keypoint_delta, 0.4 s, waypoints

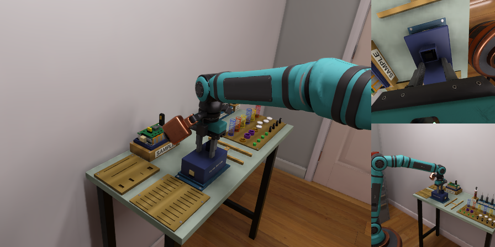R 95 483 771, 0 100 0, 79 0 -61, 42. Camera 1348, 3 45 90, 100 -6 0

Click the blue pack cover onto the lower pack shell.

R501427500496500502503500496
